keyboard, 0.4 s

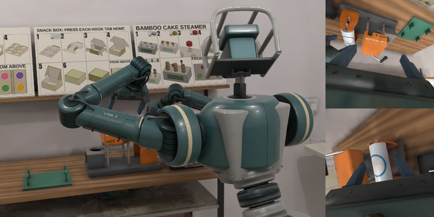R -67 416 1760, -54 76 37, 84 48 24, 72. L -150 302 1568, -33 81 48, -90 -13 -41, 110. Base. Camera 582, 0 19 98, 100 2 0

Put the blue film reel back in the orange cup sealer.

R> d53 r58 s23 z38
